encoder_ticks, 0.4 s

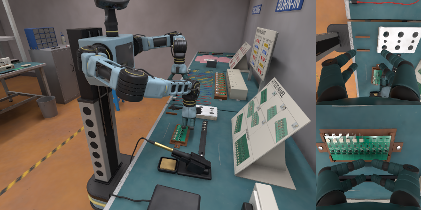R joints 82 33 -100 94 79 -75 -27, 486 -117 30, 5 0 -100, 0 100 0, 10, tips 19 -13 108, 19 13 109, -19 13 109, -19 -13 109. L joints 96 40 -92 119 -86 90 79, 386 97 169, 0 0 -100, 100 0 0, 54, tips 19 35 131, 19 -35 131, -19 -35 131, -19 35 131. Torso joints 681. Base. Camera 551 -860 523, -26 86 -44, 96 29 -1
2980,2426,907,3116,2951,1198,1739,10,19,-13,108,19,13,109,-19,13,109,-19,-13,109,3138,2503,1003,3403,1075,3067,2947,54,19,35,131,19,-35,131,-19,-35,131,-19,35,131,681,0,0,2048

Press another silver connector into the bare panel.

2961,2236,931,2777,3000,1205,1585,11,19,-14,109,19,13,109,-19,14,109,-19,-14,109,3138,2503,1003,3404,1076,3067,2948,54,19,35,131,19,-35,131,-19,-35,131,-19,35,131,680,0,0,2048
